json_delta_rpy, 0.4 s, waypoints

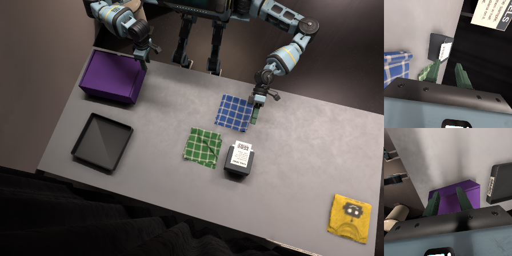R 525 -133 994, 20 1 -98, 98 1 20, 41. L 661 429 941, 93 1 -37, 37 1 93, 37. Base. Camera 1115 311 2142, -28 -12 -95, -27 96 -4

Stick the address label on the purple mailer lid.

{"right": {"position": {"x": -0.6, "y": -1.0, "z": 0.2}}, "left": {"position": {"x": -0.4, "y": -0.9, "z": 0.6}, "rotation": {"roll": 0.1, "pitch": 0.0, "yaw": 0.0}}, "base": {"forward": 1.8, "left": 12.0, "turn_left": 0.0}}
